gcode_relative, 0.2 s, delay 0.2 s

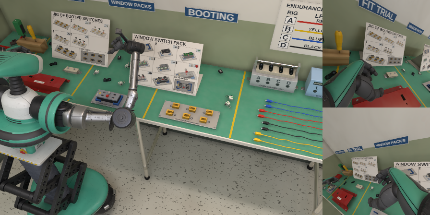R 485 -286 352, -14 80 -58, 99 17 0, 52, tips 15 13 124, 21 80 126, 4 80 125, -13 81 121, -27 83 109. L 481 325 141, 0 -83 -56, -100 -1 0, 24, tips 15 -19 124, 15 -74 126, 6 -43 74, -10 -40 66, -22 -39 60. Base. Camera -606 -1035 1338, 60 28 -75, 36 -93 -6

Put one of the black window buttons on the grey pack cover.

T2 G91 G1 X0.0 Y0.0 Z0.0 A0.0 B0.0 C0.0 S24.2
M100 (base) 6.1 -42.9 0.1
